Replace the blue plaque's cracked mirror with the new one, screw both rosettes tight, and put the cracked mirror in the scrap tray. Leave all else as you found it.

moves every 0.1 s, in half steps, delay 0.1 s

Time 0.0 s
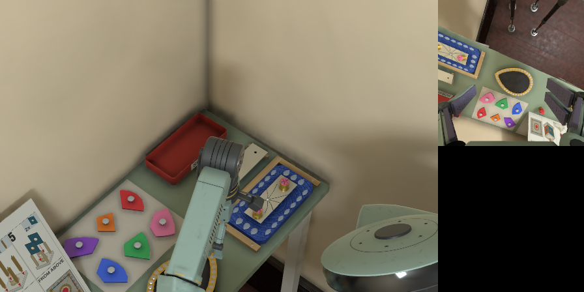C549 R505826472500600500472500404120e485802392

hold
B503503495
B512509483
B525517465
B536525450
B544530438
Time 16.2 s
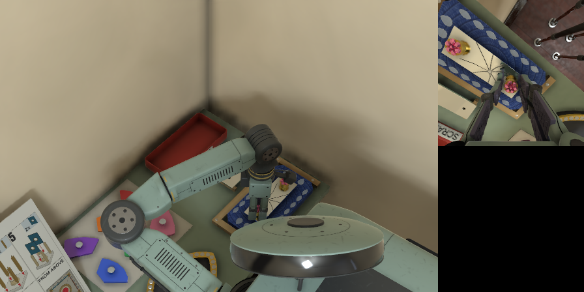C549 R529875522500600500485500401035e452829476

R500502500500616500500
R500498500500618500500e501488496
R503500499500616500500e502498501
R500500500500618500500e501494498
R500500500500616500500e500502500
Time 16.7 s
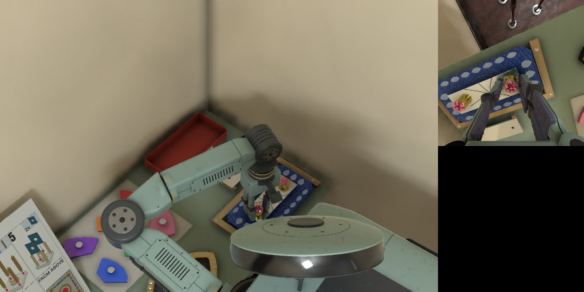C549 R529875522500600500407500462035e452828476

R499500502500618500500e499506502
R500500500500616500500e500500500
R500500500500606500482
R500500500500568500500
R500500500500516500500
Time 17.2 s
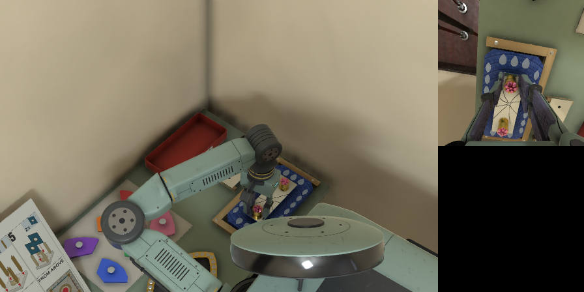C549 R529875522500600500417500557034e452830476

R500500500500454500500
R500500500500408500500e501458484
R500500500500386500500
R500500500500384500500
R501500498500384500500
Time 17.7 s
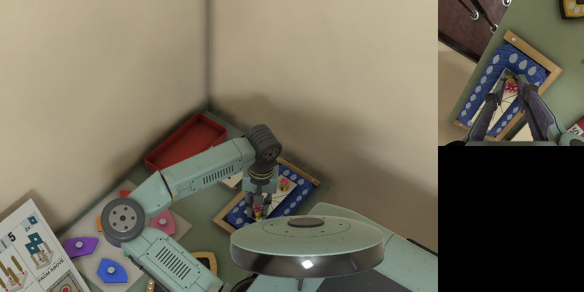C549 R529875522500600500400500500025e453824474

R501500498500384500500e504480493
R501500498500384500500e503488495
R500500500500382500500e501504503
R500500500500382500500e501494498
R500500500500384500500e499504502
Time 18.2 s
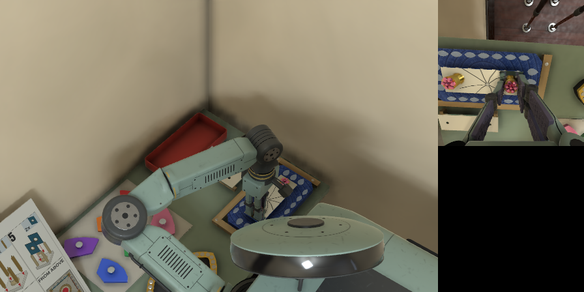C549 R529875522500600500449500414025e454819472

R500500500500382500500e499504502
R500500500500382500500e498508503
R500500500500386500500e500498500
R499500502501382498500e498502499
R499500502501384498500e501494496
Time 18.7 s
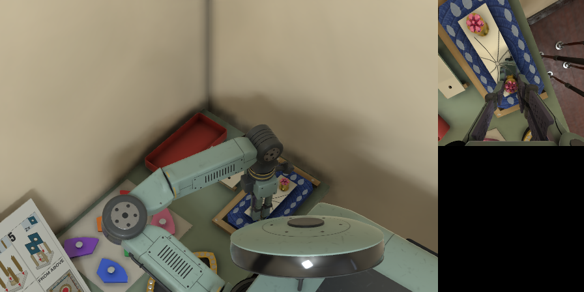C549 R529875522500600500548500412025e454819473

R499500502500382500500e500502500
R500500500500384500500e501496498
R500500500500384500500e499504502
R500500500500382500500e501496498
R502500501500384500500e499502502
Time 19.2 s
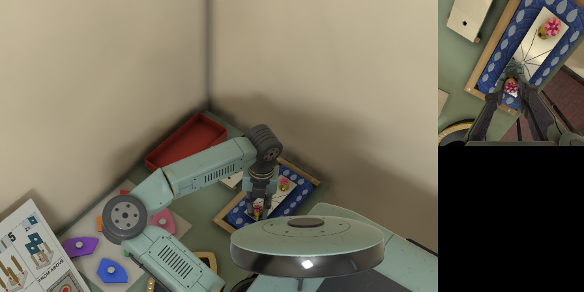C549 R529875522500600500600500498025e454818472

R500500500500384500500e501496498
R500500500500384500500e500500500
R500500500500384500500e497506501
R500500500500386500500e499504502
R500500500500382500500
